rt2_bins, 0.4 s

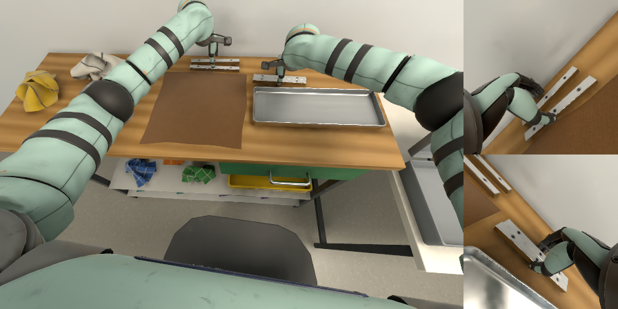R 665 -72 862, 0 0 -100, 100 4 0, 24, tips 13 23 104, 17 59 105, 3 60 105. L 713 162 885, 0 0 -100, -100 -6 0, 46, tips 13 -10 105, 18 -69 106, 4 -69 106. Base. Head 8 55. Camera 147 10 1313, 42 8 -90, 14 -99 -2

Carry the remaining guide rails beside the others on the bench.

0 128 128 128 128 128 128 227 128 128 128 128 128 128 128 128 128 130 128 128 128 128 130 66 128 132 128 128 124 128 128 123 128 128 128 128 128 128
